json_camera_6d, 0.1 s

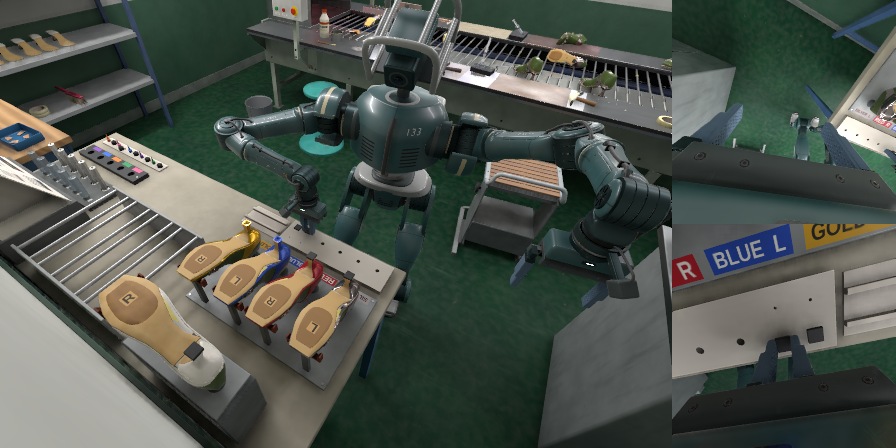R -89 17 1057, -2 69 72, -85 -39 35, 19. L 387 117 583, -3 69 72, -94 -27 22, 110. Base. Camera 1620, 3 -69 -72
{"right": {"position": [-0.089, 0.017, 1.057], "rotation": [-0.525, 0.608, -0.595, -0.851, -0.394, 0.347], "gripper": 0.019}, "left": {"position": [0.387, 0.117, 0.583], "rotation": [-0.346, 0.674, -0.653, -0.938, -0.268, 0.220], "gripper": 0.110}, "base": [0.000, 0.000, 0.000]}

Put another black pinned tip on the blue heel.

{"right": {"position": [-0.091, -0.002, 1.028], "rotation": [-0.524, 0.608, -0.596, -0.851, -0.394, 0.347], "gripper": 0.000}, "left": {"position": [0.387, 0.117, 0.583], "rotation": [-0.346, 0.674, -0.653, -0.938, -0.269, 0.220], "gripper": 0.110}, "base": [0.000, 0.000, 0.000]}
